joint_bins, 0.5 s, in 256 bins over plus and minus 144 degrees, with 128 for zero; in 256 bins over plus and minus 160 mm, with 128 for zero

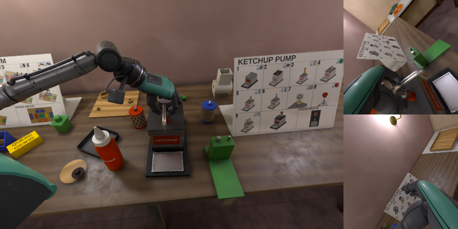R joints 80 72 -12 116 91 -90 109, 421 -265 584, 45 81 -37, 79 -55 -26, 96, tips 15 -12 123, 21 106 124, 4 106 125, -13 107 122, -28 104 102. L joints 50 74 -42 124 88 -61 -21, 439 198 186, 14 5 -99, -47 88 -2, 22, tips 14 -28 124, 23 -64 126, 6 -65 125, -10 -43 57, -22 -42 51. Torso joints 264. Base. Head 22 39. Camera 124 32 520, 65 29 -70, 37 -93 -4

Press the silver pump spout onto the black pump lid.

128 128 128 128 128 128 128 255 128 128 128 128 128 128 128 128 128 128 128 128 128 128 128 134 127 132 127 134 120 129 112 128 132 128 128 124 128 128 124 128 128 131 133 128 130 131 128 128 128 128 128 128
